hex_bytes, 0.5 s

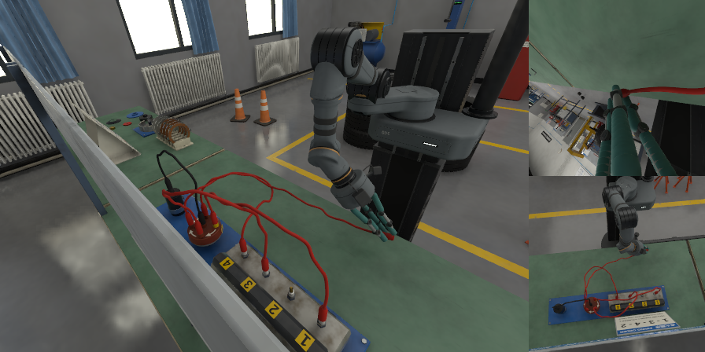R 310 547 469, 59 76 -28, -71 65 27, 19. Base. Camera 619, -4 57 82, 100 7 0

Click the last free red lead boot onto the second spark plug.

9C37685703F98285FFFFF800800800
